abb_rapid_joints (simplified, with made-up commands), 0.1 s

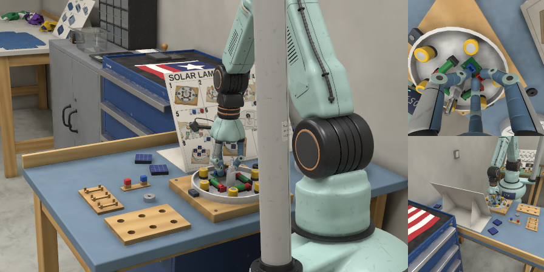R joints 13 21 120 6 32 58, 380 -91 58, -2 2 -100, 24 -97 -3, 13, tips 0 -18 145, 16 8 145, -7 3 145. Torso joints 256. Base. Camera -664 842 655, 73 -60 -34, -62 -78 4
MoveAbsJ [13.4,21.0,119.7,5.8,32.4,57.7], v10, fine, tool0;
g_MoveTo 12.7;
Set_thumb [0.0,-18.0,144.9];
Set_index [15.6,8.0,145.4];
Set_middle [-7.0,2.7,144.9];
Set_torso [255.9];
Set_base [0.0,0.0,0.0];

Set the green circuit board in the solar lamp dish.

MoveAbsJ [13.4,21.3,119.8,5.9,31.9,57.6], v30, fine, tool0;
g_MoveTo 0.0;
Set_thumb [0.0,-18.0,144.7];
Set_index [12.4,6.8,144.0];
Set_middle [-4.5,2.6,143.8];
